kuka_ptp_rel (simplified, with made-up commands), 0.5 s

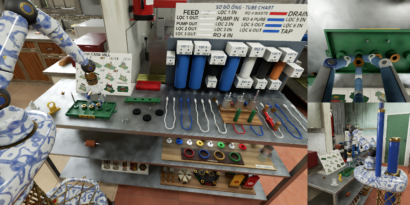R joints 7 41 -21 115 28 29 -108, 435 -172 55, 0 -1 -100, 50 87 -1, 22, tips 0 -20 147, 17 9 147, -16 9 146. Torso joints 582. Base. Camera -310 -605 649, 80 9 -59, 11 -99 0

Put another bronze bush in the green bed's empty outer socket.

PTP_REL {A1 0.08, A2 1.25, A3 0.66, A4 0.29, A5 0.38, A6 -2.06, A7 0.04}
GRIP(7.2)
